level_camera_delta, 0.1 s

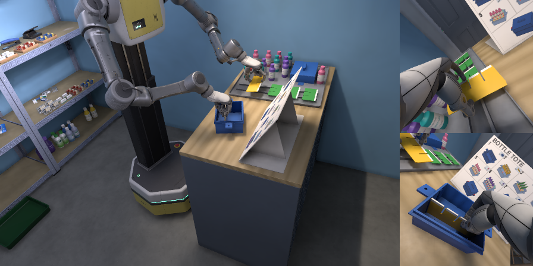R 37 810 1147, 5 100 1, 99 -5 -10, 0, tips 18 45 134, 18 58 135, 7 49 68, -11 47 60. L 235 809 1441, 16 99 -4, -90 16 40, 36, tips 13 -15 127, 18 -86 127, 7 -47 71, -11 -44 63. Base. Camera 1700, -7 62 78, 99 11 0

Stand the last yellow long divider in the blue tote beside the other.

R500502500500500500500t500499500i500501500m500500500r500499500 L482480480497499488485t503470491i503527491m500500497r500500498 B500500500
